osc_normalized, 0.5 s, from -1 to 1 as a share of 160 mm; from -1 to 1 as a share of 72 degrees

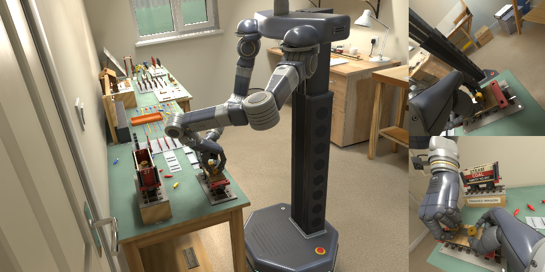R 427 143 81, 2 78 -63, 100 -1 2, 9, tips 19 29 123, 17 63 123, 7 43 72, -10 40 64, -21 39 58. L 427 210 96, -1 0 -100, 100 6 -1, 17, tips 15 -30 124, 24 -62 125, 6 -61 125, -10 -43 56, -22 -42 51. Base. Camera 692 1175 719, -22 -87 -43, -95 29 -11

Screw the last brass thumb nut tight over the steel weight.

[0.000, 0.000, 0.000, 0.000, 0.000, 0.000, 0.70, 0.000, 0.000, 0.000, 0.000, 0.000, 0.000, 0.000, 0.000, 0.000, 0.000, 0.000, 0.000, 0.000, 0.000, 0.000, -0.003, -0.001, -0.005, 0.002, -0.001, 0.575, 0.50, -0.006, 0.111, 0.024, 0.010, -0.065, 0.012, 0.006, -0.058, 0.016, 0.000, 0.000, 0.000, 0.000, 0.000, 0.000, 0.000, 0.000, 0.000]
